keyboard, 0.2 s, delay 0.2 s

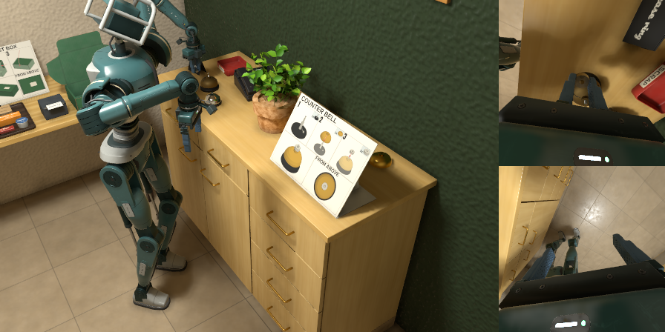R -214 943 1378, 0 100 0, -21 0 -98, 110. L -298 1133 2268, 2 100 -1, 70 0 71, 24. Base. Camera 1223, -2 61 79, 100 3 0

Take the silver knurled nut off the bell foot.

L> a5 f22 w2 x24
